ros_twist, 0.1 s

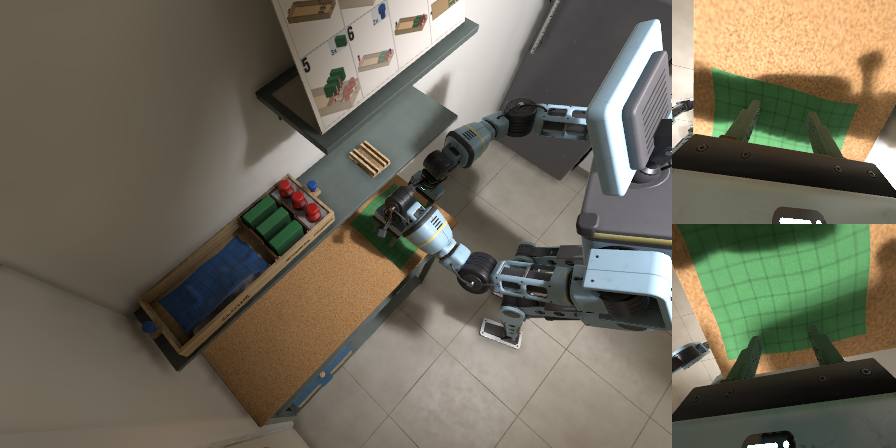R 592 36 775, 10 18 -98, 94 -34 3, 64. L 651 206 775, 10 17 -98, 95 -32 4, 64. Base. Camera 521 746 1978, 23 -38 -90, -90 -43 -4

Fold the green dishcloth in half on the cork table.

right_twist: {linear: {x: 0.013, y: -0.011, z: -0.040}, angular: {x: -0.07, y: 0.07, z: 0.00}}
right_gripper: {position: 0.064}
left_twist: {linear: {x: 0.013, y: -0.010, z: -0.045}, angular: {x: -0.21, y: 0.14, z: 0.00}}
left_gripper: {position: 0.064}
cmd_vel: {linear: {x: 0.000, y: 0.000}, angular: {z: 0.00}}
